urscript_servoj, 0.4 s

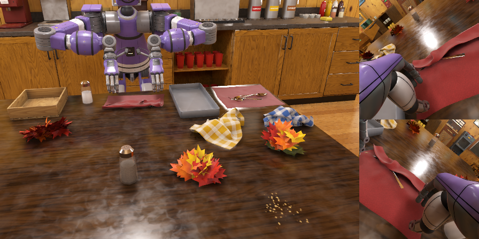R joints 117 44 -98 135 37 -87 95, 462 -85 801, 5 0 -100, 100 0 5, 40, tips 14 19 125, 21 74 125, 4 74 126, -13 74 121. L joints 117 47 -97 133 37 -84 91, 478 102 800, 5 0 -100, -100 0 -5, 40, tips 15 -19 124, 21 -74 126, 4 -75 126, -12 -75 122. Torso joints 293. Base. Camera 1770 -12 1258, -88 16 -44, 18 98 0
servoj([2.0486, 0.7625, -1.7114, 2.3578, 0.6424, -1.5243, 1.6647]) # right
rq_move(148) # right
set_thumb([0.014, 0.019, 0.125]) # right
set_index([0.021, 0.074, 0.125]) # right
set_middle([0.004, 0.074, 0.126]) # right
set_ring([-0.013, 0.074, 0.121]) # right
servoj([2.0359, 0.8191, -1.6889, 2.3187, 0.6455, -1.4648, 1.5875]) # left
rq_move(149) # left
set_thumb([0.015, -0.019, 0.124]) # left
set_index([0.021, -0.074, 0.126]) # left
set_middle([0.004, -0.075, 0.126]) # left
set_ring([-0.012, -0.075, 0.122]) # left
set_torso([0.293])
set_base([0.000, 0.000, 0.0000])

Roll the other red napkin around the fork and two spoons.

servoj([1.9782, 0.7550, -1.7503, 2.3435, 0.5438, -1.5095, 1.6878]) # right
rq_move(149) # right
set_thumb([0.015, 0.019, 0.125]) # right
set_ring([-0.013, 0.075, 0.121]) # right
servoj([1.9662, 0.8098, -1.7206, 2.2933, 0.5527, -1.4400, 1.6078]) # left
set_index([0.021, -0.074, 0.125]) # left
set_base([0.000, 0.000, 0.0002])
